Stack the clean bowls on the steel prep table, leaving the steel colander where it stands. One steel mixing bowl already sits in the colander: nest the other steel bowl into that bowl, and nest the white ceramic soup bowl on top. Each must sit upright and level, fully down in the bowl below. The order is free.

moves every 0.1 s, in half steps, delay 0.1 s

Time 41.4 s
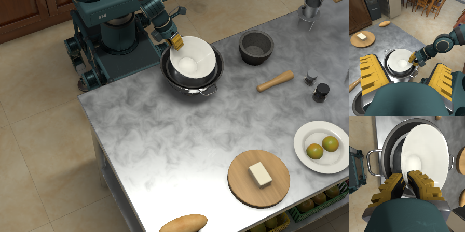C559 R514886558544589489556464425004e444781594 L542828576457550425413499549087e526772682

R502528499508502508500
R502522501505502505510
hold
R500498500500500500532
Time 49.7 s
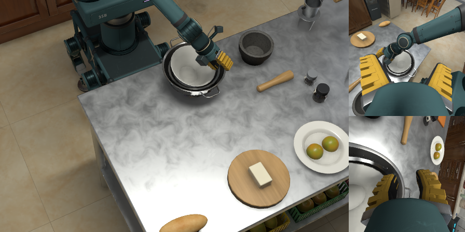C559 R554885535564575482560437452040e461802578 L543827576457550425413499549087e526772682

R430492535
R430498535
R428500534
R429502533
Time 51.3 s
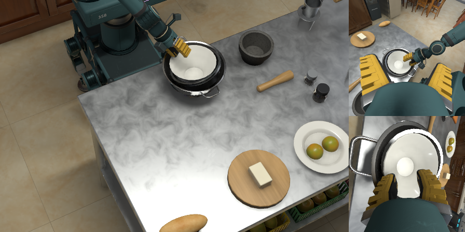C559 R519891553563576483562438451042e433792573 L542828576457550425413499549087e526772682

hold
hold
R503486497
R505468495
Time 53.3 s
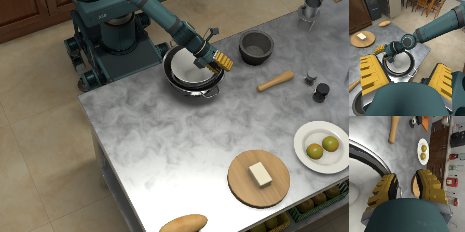C559 R556884530575561474549422461040e454807568 L542827576457550425413499549087e526772682

R498530499
R500520500
R500512500
hold
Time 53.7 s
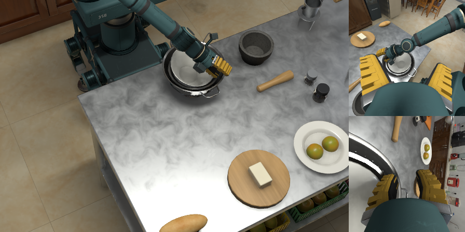C559 R556890530575561474549422461040e454812565 L542827576457550425413499549087e526772682

hold
hold
R499486502499496504500
R497474503498490506500
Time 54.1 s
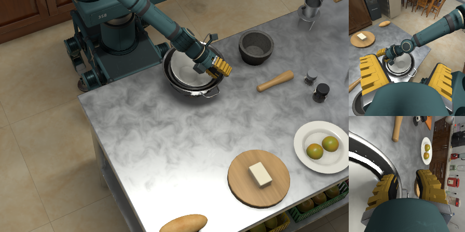C559 R556891530575561474550422461040e454812565 L542827576457550425413499549087e526772682

R490466506497482512500
R483468508496476515500
R483470510495470517500
R483480510497468520500e489488503
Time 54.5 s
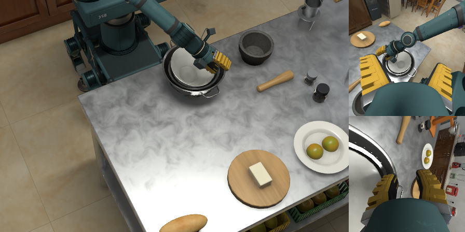C559 R554884532573567483561426471040e453807568 L542827576457550425413499549087e526772682

R481482509496466522500
R478484511496466522500
R476486512494466521500
R477490515495468519500
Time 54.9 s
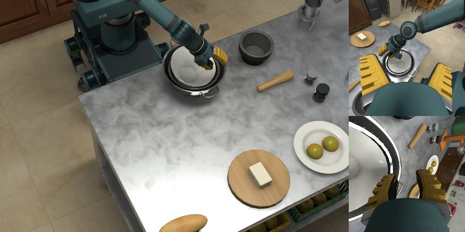C559 R549880534564577498577436491040e451804569 L542827576457550425413499549087e526772682

R475494514497468520500
R475496516496468522500
R475500514496468522500
R475504514497466520500
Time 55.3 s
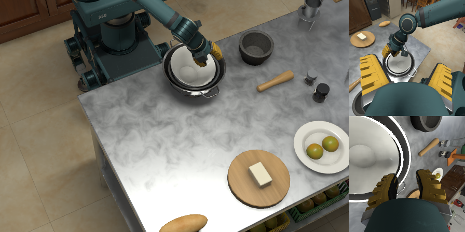C559 R544878537550586509585449512040e451803570 L542827576457550425413499549087e526772682

R475508514497466520500
R478512513495468519500
R480516511494468521500
R480520511494466521500
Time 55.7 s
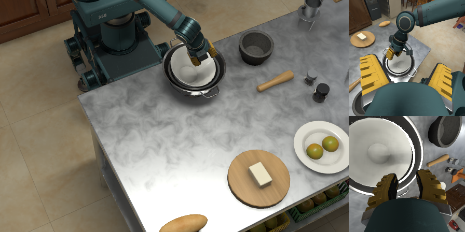C559 R539880540534593516585462536040e452804570 L542827576457550425413499549087e526772682

R483522508496468522500
R485522508496468522500
R488524507497468520500
R488526507495466519500
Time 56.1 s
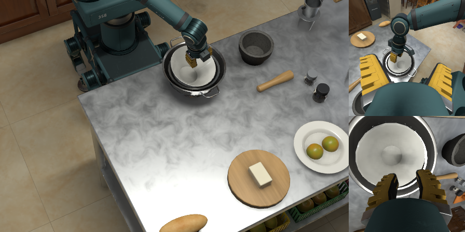C559 R535885542514597519579477557040e458808570 L542827576457550425413499549087e526772682

R488528505494468521500
R490528506494468521500
R492532506496466522500
R490538506497468520500
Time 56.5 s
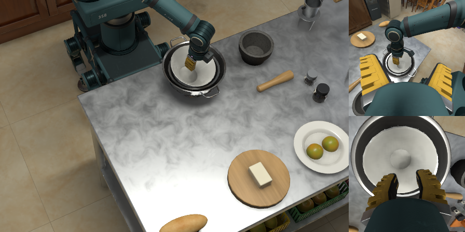C559 R533891543495598517565490575040e464813571 L542827576457550425413499549087e526772682

R488548505495472517500
R486556507496476515500
R488558507497486510500
R490556508499494504515
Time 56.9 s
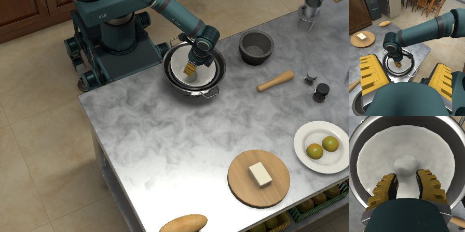C559 R530902544480597512549499587040e470819572 L542827576457550425413499549087e526772682

R490544506
R493528502500500500540
R496514501501500498539
hold
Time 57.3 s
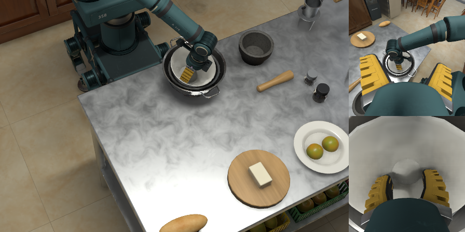C559 R529909545479597511548500588062e471822572 L542827576457550425413499549087e526772682

R498508501500500500500
hold
hold
hold
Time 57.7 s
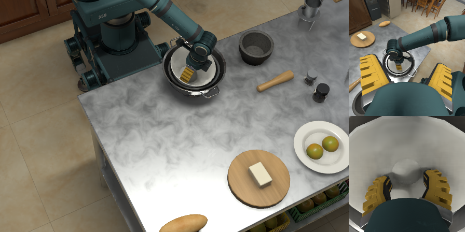C559 R529909545480597511548500588065e471822572 L542827576457550425413499549087e526772682

hold
hold
hold
hold
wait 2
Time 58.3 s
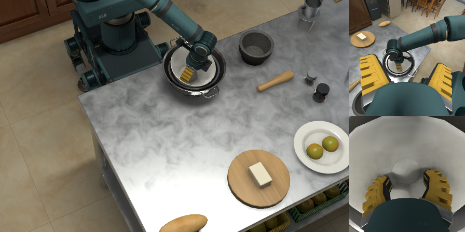C559 R529909545480597511548500588066e471822572 L542827576457550425413499549087e526772682

hold
hold
hold
hold
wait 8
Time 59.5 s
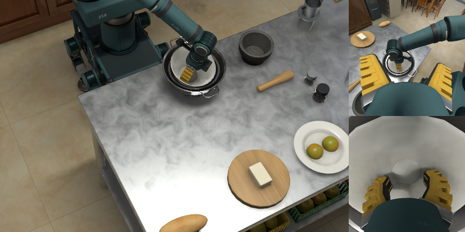C559 R529909545480597511548500588066e471822572 L542827576457550425413499549087e526772682

hold
hold
hold
hold
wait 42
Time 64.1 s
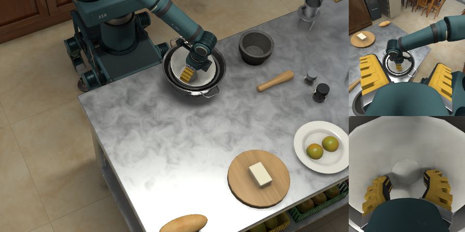C559 R529909545480597511548500587066e471822572 L542827576457550425413499549087e526772682

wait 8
R500502500
R500498500
R502494499499500498500
R505492497497500495500
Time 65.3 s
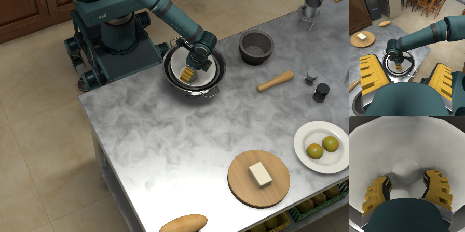C559 R529909545480597511548500587066e471822572 L542827576457550425413499549087e526772682

R507490498493500488500
R509492498492500483500
R509494496490500483500
R512494495490500483500
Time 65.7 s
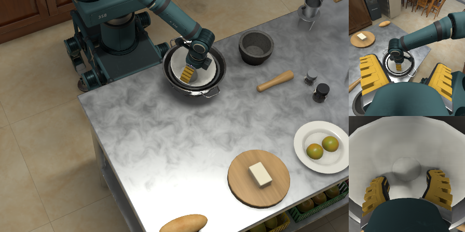C559 R530908545488599507548500587072e469818572 L542827576457550425413499549087e526772682

R509496496492500483500
R505498497493500486500
R503498497496500493500
hold
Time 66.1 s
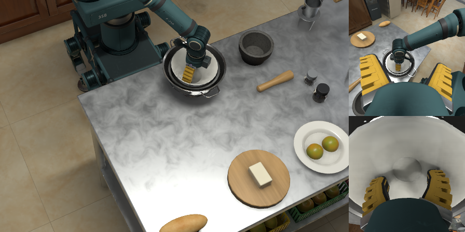C559 R532908544499600501548499588073e466814572 L542827576457550425413499549087e526772682

hold
hold
hold
hold
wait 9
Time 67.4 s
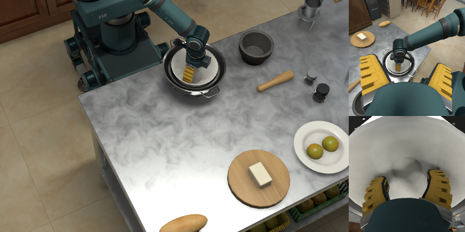C559 R532908544500600500548500588073e466814572 L542827576457550425413499549087e526772682

hold
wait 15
R500500500497500497500
R501504498493500494500
R501508498493500494500
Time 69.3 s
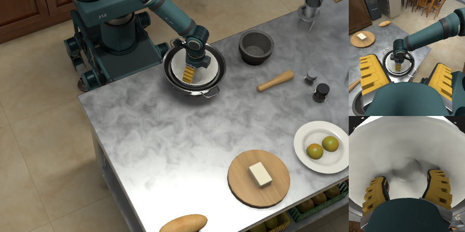C559 R532908544501600500548500588073e466814572 L542828576457550425413499549087e526772682

R501508498495500496500
R500508500
R500508500
R500508500500500500500
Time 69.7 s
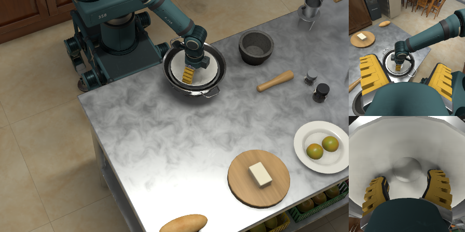C559 R532910543504600496548502587073e466813573 L542827576457550425413499549087e526772682

R500508500500500500490
R500508500500500500490
R500508500500500500490
hold
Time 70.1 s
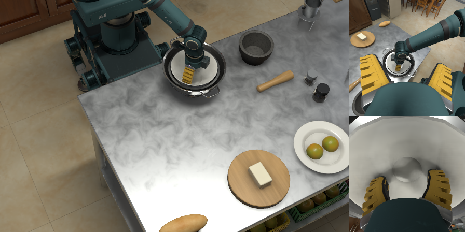C559 R532910543504600495548502587073e466813573 L542827576457550425413499549087e526772682

R500508500500500500490
R500506500500500500490
R500504500500500500490
R500502500500500500490
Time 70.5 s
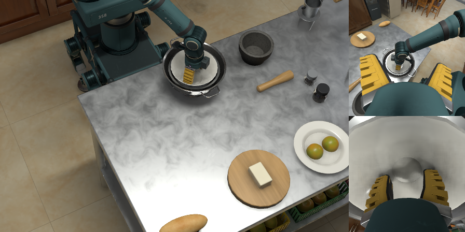C559 R532911543504600495548502587058e466813573 L542828576457550425413499549087e526772682

hold
hold
hold
R499506502505500505507
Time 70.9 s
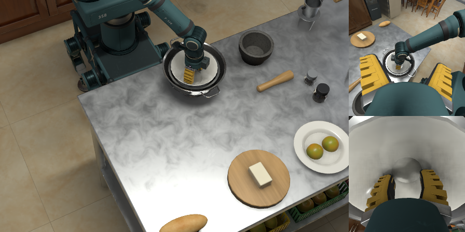C559 R532911543504600495548502587052e466813573 L542827576457550425413499549087e526772682

R497510503510500509536
hold
R498504501503500503500
hold
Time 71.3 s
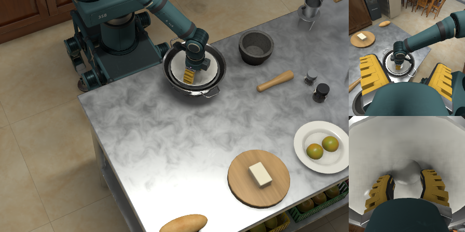C559 R532911544501600500548500587057e467816572 L542827576457550425413499549087e526772682

hold
hold
hold
hold
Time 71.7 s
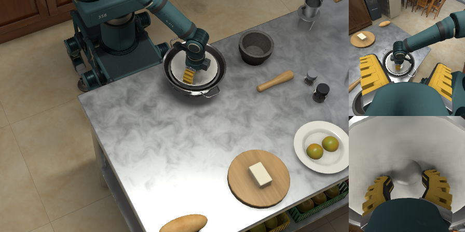C559 R532911544500600500548500587062e467816572 L542827576457550425413499549087e526772682

hold
hold
hold
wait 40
R498498501
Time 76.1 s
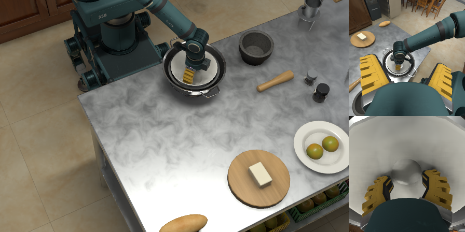C559 R532911544500600500549500587063e467816572 L542827576457550425413499549087e526772682

R498492501
R499488502500498500500
R499486502500494500500
R500490500500484500500
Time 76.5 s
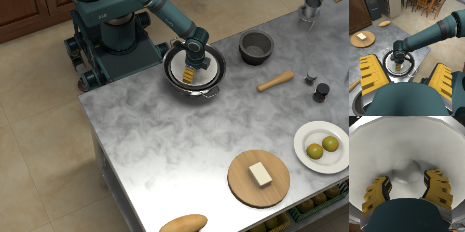C559 R532910544500600500548500588067e467815572 L542827576457550425413499549087e526772682

R500494500500476500500
R500496500500470500500
R500496500500466500500
R500500500500466500500
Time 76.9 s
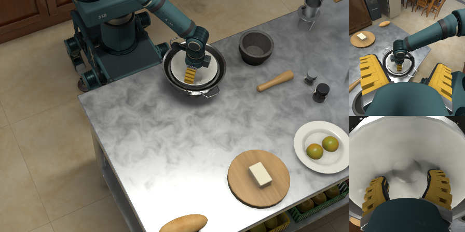C559 R532909544500600500534500594073e466815571 L542827576457550425413499549087e526772682

R500504500500470500500
R500510500500482500500
R500512500
R500512500
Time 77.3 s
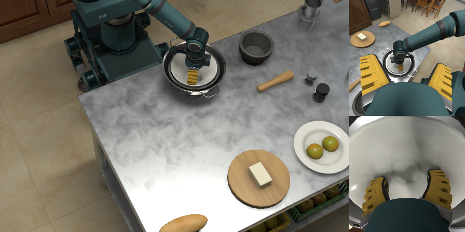C559 R532911544500600500513500599073e465816570 L542827576457550425413499549087e526772682

R500514500
R500514500
hold
R498514501
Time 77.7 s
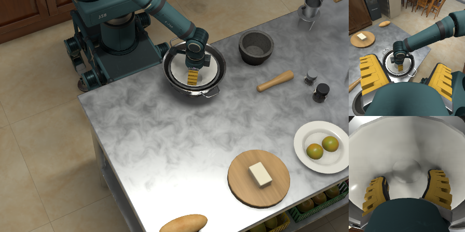C559 R532911544500600500513500599073e465817569 L542827576457550425413499549087e526772682

hold
hold
hold
hold
hold
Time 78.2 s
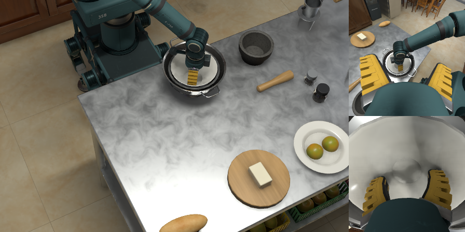C559 R532911544501600500513500599073e465817569 L542827576457550425413499549087e526772682

hold
hold
hold
hold
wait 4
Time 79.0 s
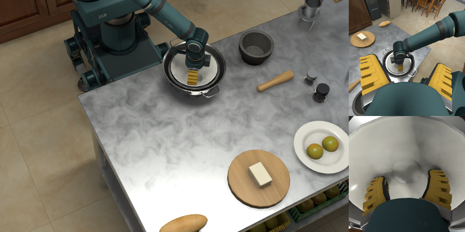C559 R532911544501600500513500599073e465817569 L542827576457550425413499549087e526772682

hold
hold
hold
hold
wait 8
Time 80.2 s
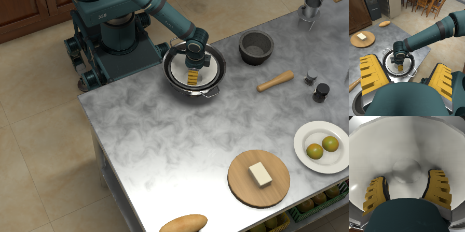C559 R532911544501600500513500599073e465817569 L542827576457550425413499549087e526772682

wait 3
R498506501
R498502501501502502490
R498500501499502502490
R498502501500500500490
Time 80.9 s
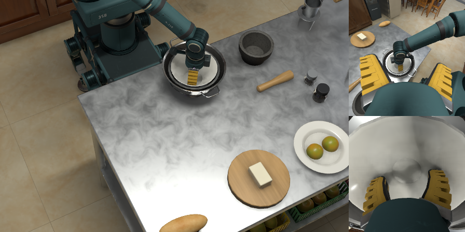C559 R532911544500600500514500599073e465817570 L543828576457550425413499549087e526772682

hold
hold
R500502500500500500483
hold
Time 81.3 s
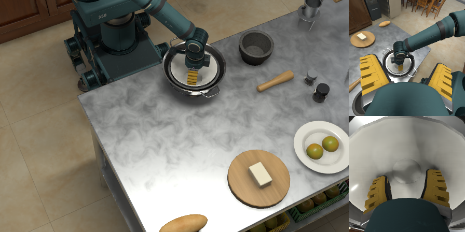C559 R532911544500600500513500599068e465817570 L542827576457550425413499549087e526772682

hold
hold
hold
hold
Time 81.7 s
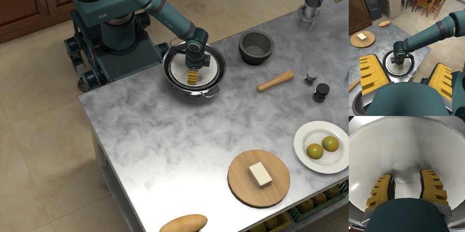C559 R532911544500600500513500599052e465817570 L542827576457550425413499549087e526772682

hold
R500488500
R500474500
R498454499
R496438499
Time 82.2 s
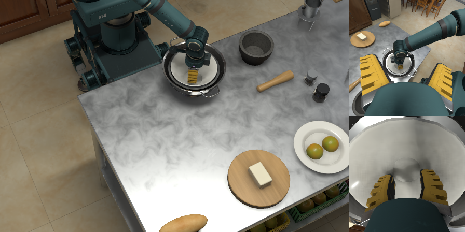C559 R532908544500600500513500599052e464815570 L542827576457550425413499549087e526772682

R494418498502502492500
R490412499503500482500
R480414497503500474500
R474422495505500468513
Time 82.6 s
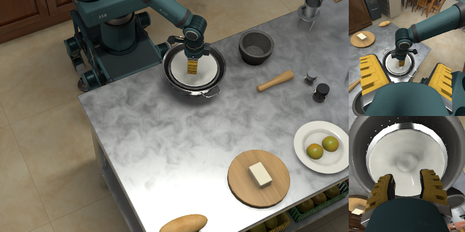C559 R530892544507600501514499599052e457806571 L543827576457550425413499549087e526772682

R468432495507500465500
R458436493507500465526
R448444492506500464500
R442448493506500464509
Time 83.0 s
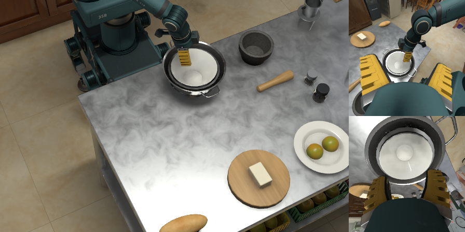C559 R523877543531595504513492599077e437795570 L542827576457550425413499549087e526772682

R438458491506500464500
R434464490506500464500
R438474491506500471500
R446480492504498476500
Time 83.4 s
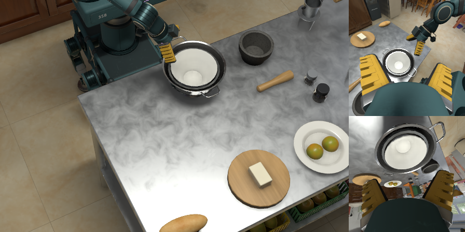C559 R510867541555583507510485598087e414791570 L542827576457550425413499549087e526772682

R458486493503498482500
R471492494503500488500
R484496498
R496500499501500498500
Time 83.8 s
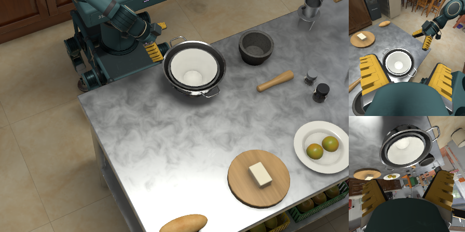C559 R501864540566575509507482598087e400792571 L542827576457550425413499549087e526772682

R500500500
hold
hold
hold
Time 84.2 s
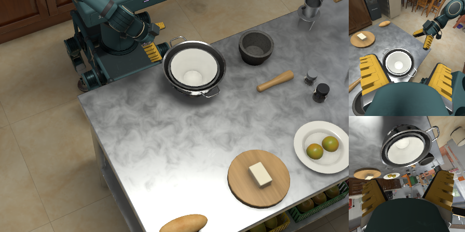C559 R500863539566574509507482598087e399792571 L542827576457550425413499549087e526772682

hold
hold
hold
hold
